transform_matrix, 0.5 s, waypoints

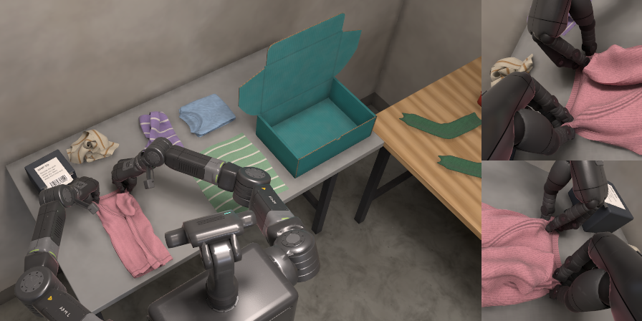R 631 -46 17, 5 7 -100, 57 81 9, 0, tips 14 38 125, 22 50 126, 3 50 126, -13 47 122, -27 49 110. L 644 57 17, 5 -8 -100, -57 82 -9, 0, tips 16 -36 125, 21 -51 126, 4 -50 127, -13 -47 122, -28 -49 109. Base. Camera -396 280 1560, 48 -36 -80, -57 -82 3
right matrix: -0.818 0.573 0.051 0.631 0.575 0.815 0.072 -0.046 0.000 0.089 -0.996 0.017; gripper: 0.000; thumb: 0.014 0.038 0.125; index: 0.022 0.050 0.126; middle: 0.003 0.050 0.126; ring: -0.013 0.047 0.122; little: -0.027 0.049 0.110
left matrix: -0.820 -0.570 0.050 0.644 -0.572 0.817 -0.078 0.057 0.003 -0.093 -0.996 0.017; gripper: 0.000; thumb: 0.016 -0.036 0.125; index: 0.021 -0.051 0.126; middle: 0.004 -0.050 0.127; ring: -0.013 -0.047 0.122; little: -0.028 -0.049 0.109
base: 0.000 0.000 0.000

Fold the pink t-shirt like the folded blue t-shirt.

right matrix: -0.816 0.565 0.123 0.625 0.575 0.815 0.069 -0.046 -0.061 0.127 -0.990 0.052; thumb: 0.022 0.087 0.095; index: 0.017 0.023 0.111; middle: 0.005 0.036 0.118
left matrix: -0.819 -0.561 0.118 0.637 -0.571 0.818 -0.074 0.059 -0.055 -0.128 -0.990 0.052; thumb: 0.022 -0.083 0.096; index: 0.018 -0.023 0.111; middle: 0.005 -0.033 0.117; ring: -0.013 -0.048 0.122
